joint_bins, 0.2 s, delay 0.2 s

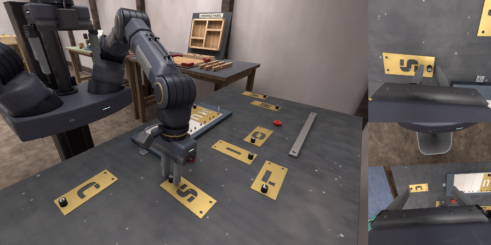R joints -34 14 -5 100 -17 76 35, 382 -99 279, 0 0 -100, 0 100 0, 110. L joints -23 80 -12 38 -3 68 108, 634 -37 21, -1 -8 -100, -100 7 1, 30. Torso joints 542. Base. Camera 880 -293 372, -55 68 -48, 78 63 0

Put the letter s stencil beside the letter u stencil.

128 128 128 128 128 128 128 255 128 129 128 127 128 128 128 70 128 128 128 128
